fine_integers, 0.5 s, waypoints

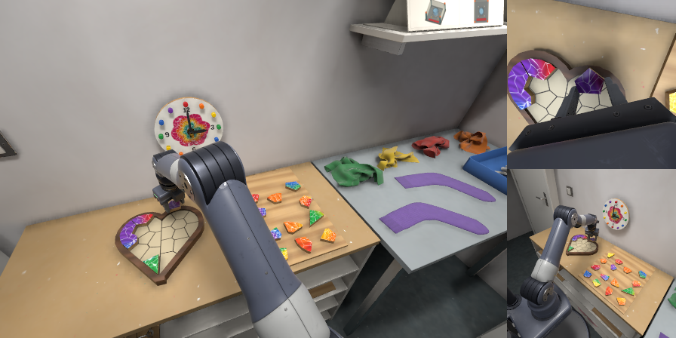R 661 207 78, 19 9 -98, 45 -89 1, 51. Base. Camera 23 125 709, 73 -26 -63, -34 -94 0
66072,20653,7826,-29936,-7213,-3263,5084,0,0,0

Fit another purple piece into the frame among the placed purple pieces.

62508,30898,7157,-28324,-11142,-3030,4137,1,16,-1
